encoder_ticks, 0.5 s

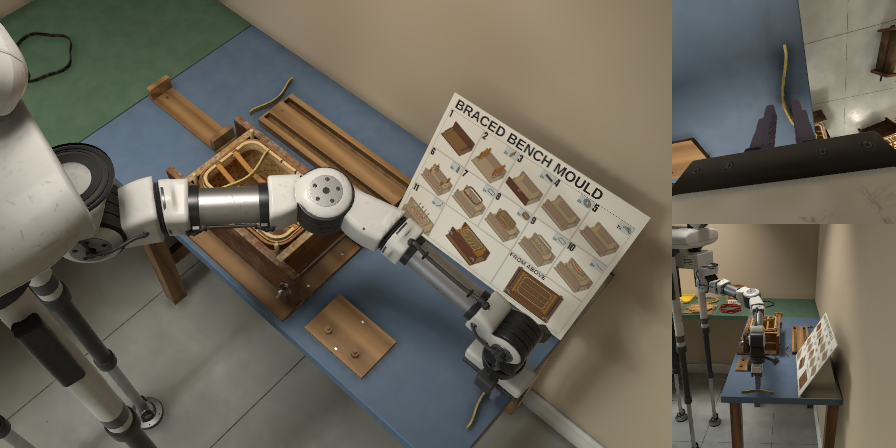R joints 21 87 104 54 -96 -77 -86, 690 -490 40, 0 1 -100, 20 -98 -1, 22. Torso joints 685. Base. Camera 219 -701 1264, 30 45 -84, 82 -57 -1
2287,3042,3231,2664,959,1167,1065,22,685,0,0,2048

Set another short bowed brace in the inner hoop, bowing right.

2288,3029,3231,2661,966,1177,1069,22,685,0,0,2048
